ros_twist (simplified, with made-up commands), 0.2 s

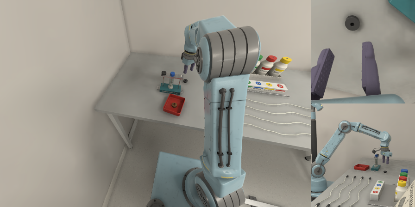R 578 140 91, -1 -1 -100, -71 70 0, 40. Camera 13 200 489, 60 12 -79, 20 -98 0

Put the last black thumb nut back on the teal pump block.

twist: {linear: {x: 0.004, y: -0.006, z: -0.144}, angular: {x: 0.00, y: 0.01, z: 0.15}}
gripper: {position: 0.040}
